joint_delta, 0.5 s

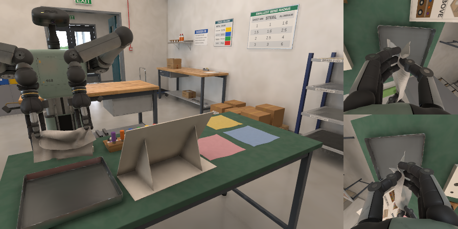R joints 119 32 -115 116 -68 -5 -8, 559 -140 213, 38 1 -93, -93 0 -38, 1, tips 0 -7 143, 23 4 144, 0 12 147, -23 6 145. L joints 118 16 -114 109 -67 -2 0, 561 41 210, 37 0 -93, 93 -1 37, 0, tips 0 6 143, 23 -9 145, 0 -12 146, -23 -7 145. Torso joints 751. Base. Camera 1500 -85 537, -82 49 -30, 52 86 0

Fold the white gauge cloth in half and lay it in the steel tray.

R500502500501500500499499t500506498i500500500m500492497r500498499 L500498500499500500501500t500495498i500502499m500505498r500500499 B500499500
